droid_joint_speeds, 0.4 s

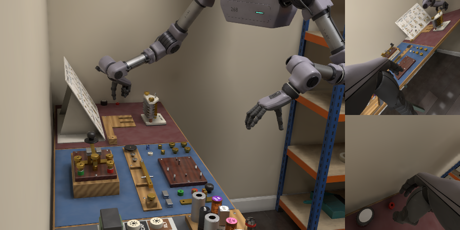R joints 3 34 63 18 -108 166, 235 -610 51, -4 -14 -99, -100 -2 5, 48, tips 15 15 125, 23 78 126, 5 78 125, -11 40 66, -27 38 59. L joints -17 37 127 56 -68 -30, 369 289 188, 3 -4 -100, -64 77 -5, 96, tips 15 12 123, 26 -105 124, 5 -106 125, -16 -106 122, -40 -102 103. Torso joints 564. Base. Camera 1653 940 721, -72 -60 -34, -66 75 5

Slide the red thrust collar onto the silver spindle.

[0.33, -0.12, -0.75, -0.24, 0.43, -0.20, 0.78, 0.000, 0.040, 0.000, -0.004, -0.036, 0.000, 0.000, -0.035, 0.000, 0.000, 0.000, 0.000, 0.000, 0.000, 0.000, 0.00, 0.00, 0.00, 0.00, 0.00, 0.00, 0.00, 0.000, 0.000, 0.000, 0.000, 0.000, 0.000, 0.000, 0.000, 0.000, 0.000, 0.000, 0.000, 0.000, 0.000, 0.000, 0.000, 0.000, 0.000, 0.000]
